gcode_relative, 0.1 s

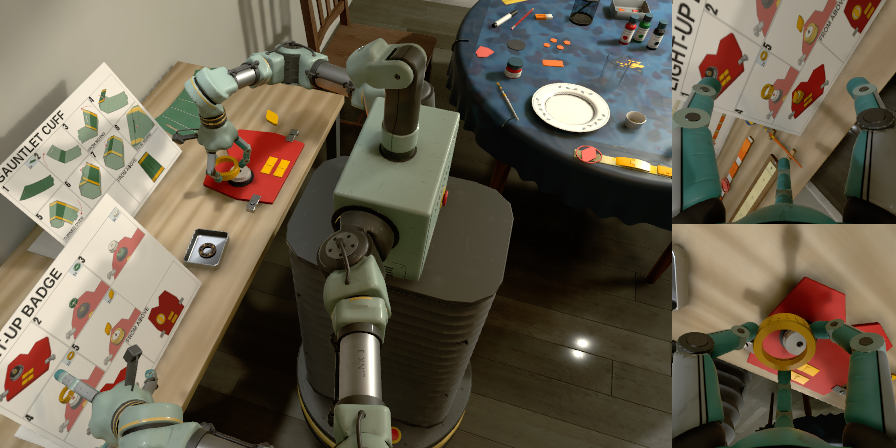R 475 -99 886, 1 0 -100, 5 -100 0, 64, tips 0 -39 144, 35 20 144, -35 21 144. L 369 535 986, 71 -23 -66, -49 -84 -24, 142, tips 0 82 147, 71 -41 147, -71 -41 147. Base. Camera -113 730 1876, 21 -59 -78, -95 -32 -1

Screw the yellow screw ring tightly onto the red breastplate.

T1 G91 G1 X-2.4 Y-7.7 Z-5.1 A0.2 B0.1 C-0.2 S49.8
